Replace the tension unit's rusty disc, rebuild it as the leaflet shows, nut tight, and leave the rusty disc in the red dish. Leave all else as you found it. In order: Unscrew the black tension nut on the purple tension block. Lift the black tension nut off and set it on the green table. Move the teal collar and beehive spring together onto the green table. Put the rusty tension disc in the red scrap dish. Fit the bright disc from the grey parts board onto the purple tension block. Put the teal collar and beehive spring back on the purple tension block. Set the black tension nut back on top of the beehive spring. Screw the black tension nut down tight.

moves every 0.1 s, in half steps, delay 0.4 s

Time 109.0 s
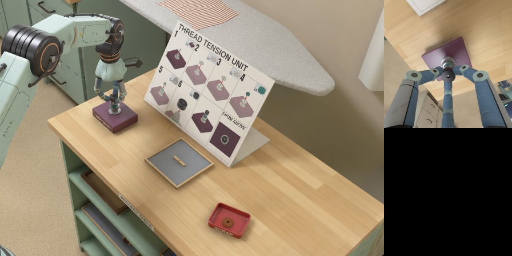C542 R453761569500600500479500402021t500482646i517509647m484509646e421668494

R500500500500396500500t500495500i505502500m496502500
R500500500500390500500t500491500i508503499m492504499
R500500500500390500500i506503500m493504500
R500500500499390498500t500496500m496503500
R500500500498390499500i501501500m499501500
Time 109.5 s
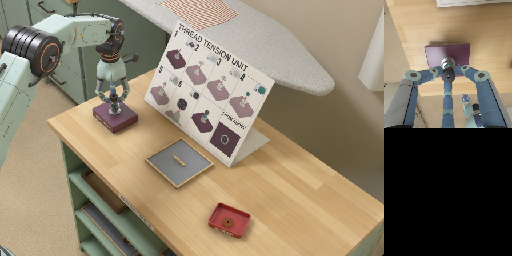C542 R453761569500600500525500403026t500479646i519511647m482511647e421668494

R500500500498392501500
R500500500500392500500
R500500500500390500500
R500500500498390501500
R500500500498390499500
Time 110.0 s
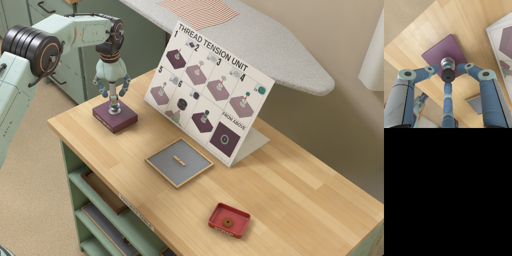C542 R453761569500600500596500474041t500472646i525514646m476514646e421668494

R500500500499388498500
R500500500500390500500
R500500500498392501500
R500500500498392501500
R500500500500390500500
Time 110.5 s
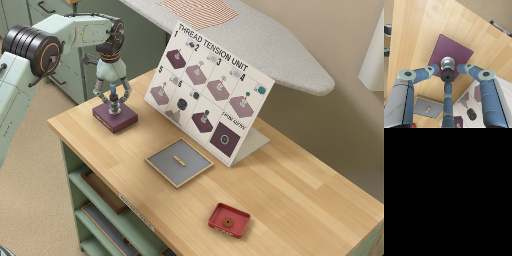C542 R453761569500600500572500570040t500472646i525514646m476514646e421668494

R500500500500388500500
R500500500499388498500
R500500500499392498500
R500500500498390501500
R500500500498390501500
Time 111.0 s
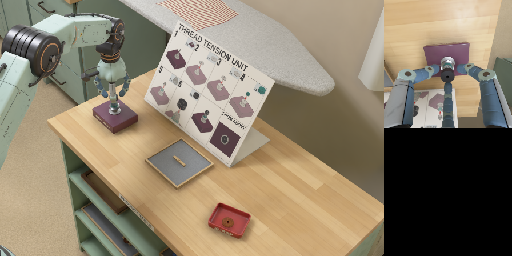C542 R453761569500600500475500597040t500472646i525514646m476514646e421668494

R500500500499392498500
R500500500499390498500
R500500500500390500500
R500500500500390500500t500504500i496498500m504498500
R500500500499390498500
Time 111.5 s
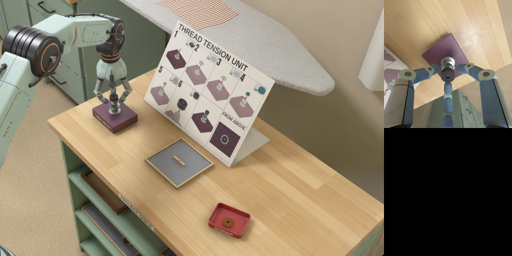C542 R453761569500600500404500528040t500472646i525514646m476514646e421668494

R500500500499400498500m504498500
R500500500498438501500t500504500i496498500m504497500
Rt500504500i496498500m504497500
R500500500500500500500
R500500500502512499500t500504500i496498500m504498500
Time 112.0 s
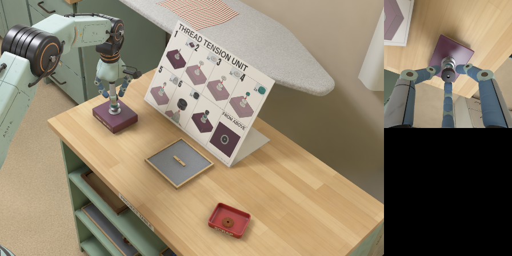C542 R453761569500600500427500432034t500475646i522512646m478513646e421667494

R500500500502548499500t500504500i496498500m501500500
R500500500500584500500i500501500m499500500
R500500500500600500500t500501499i497498498m504497498
R500502500501604502500t500505497i492495495m510494495
R498502501501604502500t500509495i486492493m514492493
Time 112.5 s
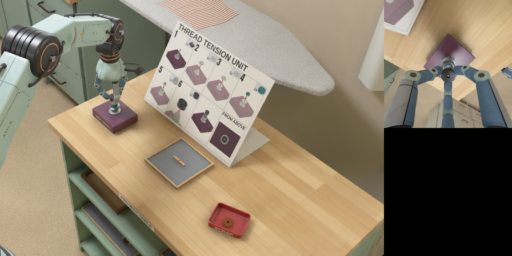C542 R453761569500600500433500425025t500480646i518510647m482511647e421668494

R500500500500606500500t500510495
R499500498500604500500t500510496
R499500498502602499500
R500500500502602499500
R498500501501604502500
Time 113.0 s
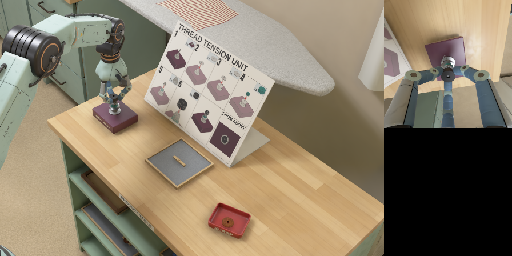C542 R453761569500600500401500510022t500481646i517509646m484509646e421668494

R498500501501604502500
R498500501501602502500
R498500501502602499500
R498500501502606499500
R498500501501604502500
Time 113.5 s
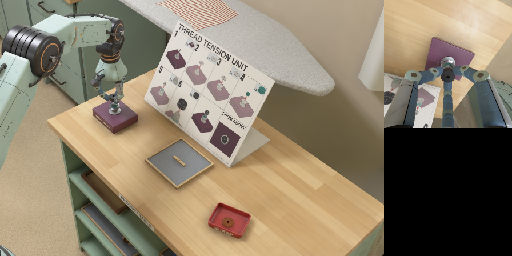C542 R453761569500600500454500589021t500481646i517509646m484509646e421668494

R498500501501604502500
R498500501502604499500
R499500502502604499500
R499500502502604501500
R499500502502604501500
